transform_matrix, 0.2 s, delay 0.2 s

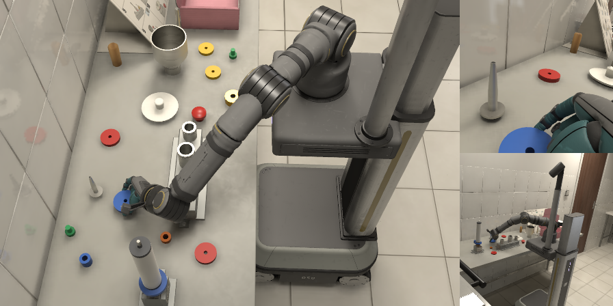R 531 300 23, 57 10 -82, 18 -98 0, 36, tips 13 6 105, 12 73 105, 5 36 58. Base. Camera 245 921 1214, 3 -54 -84, -100 -4 0
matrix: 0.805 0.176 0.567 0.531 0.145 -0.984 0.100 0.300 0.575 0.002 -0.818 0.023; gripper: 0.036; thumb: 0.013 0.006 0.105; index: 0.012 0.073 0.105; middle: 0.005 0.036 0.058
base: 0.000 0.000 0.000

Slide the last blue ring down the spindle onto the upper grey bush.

matrix: 0.778 0.322 0.540 0.523 0.265 -0.947 0.182 0.318 0.570 0.002 -0.822 0.104; gripper: 0.021; thumb: 0.013 0.019 0.104; index: 0.013 0.061 0.105; middle: 0.005 0.036 0.054
